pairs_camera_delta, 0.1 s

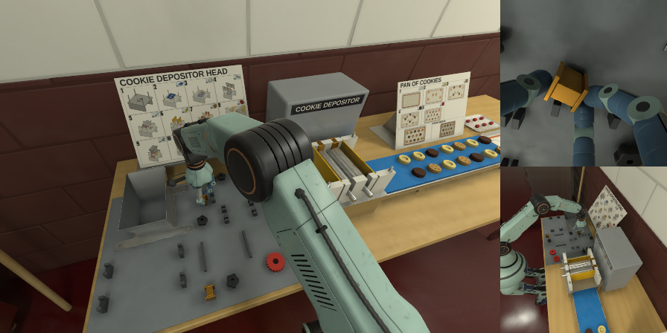R -168 99 773, 0 71 70, -5 -70 71, 20, tips 0 -38 146, 7 4 146, -6 4 146. Base. Camera 1437, 0 -71 -70

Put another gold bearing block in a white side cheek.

position x=+0 y=+0 z=+0 grip=-17 thumb thumb_x=+0 thumb_y=+11 thumb_z=-2 index index_x=-10 index_y=-7 index_z=-6 middle middle_x=+10 middle_y=-6 middle_z=-6 | base forward=+0 left=+0 turn_left=+0.0
